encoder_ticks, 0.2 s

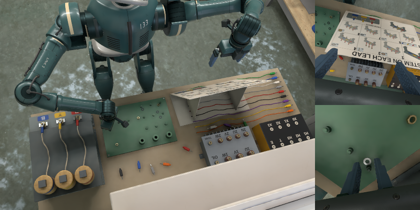R joints 86 39 -114 114 -104 67 19, 370 -140 806, -1 1 -100, 87 -49 -1, 26. L joints 149 71 -113 110 -61 114 -138, 330 349 1181, 0 0 -100, 0 100 0, 110. Torso joints 386. Base. Camera 763 -141 1987, -35 20 -92, 25 96 11
3021,2487,755,3348,862,2816,2262,26,3740,2858,763,3305,1359,3348,479,110,386,0,0,2048

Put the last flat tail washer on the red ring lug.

3010,2484,751,3340,851,2808,2261,26,3740,2857,763,3304,1359,3348,478,110,386,0,0,2048
